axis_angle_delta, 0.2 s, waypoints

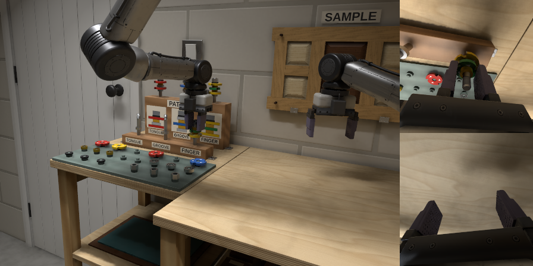R 250 -99 129, 0 0 -100, 0 -100 0, 94. L 388 280 100, 0 0 -100, -40 -92 0, 31. Base. Camera -631 189 325, 97 7 -24, 8 -100 3

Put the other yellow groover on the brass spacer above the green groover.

left position: -0.7 0.3 0.7; rotation: -0.02 -0.58 0.81 0.1
base: 0.0 0.0 0.0
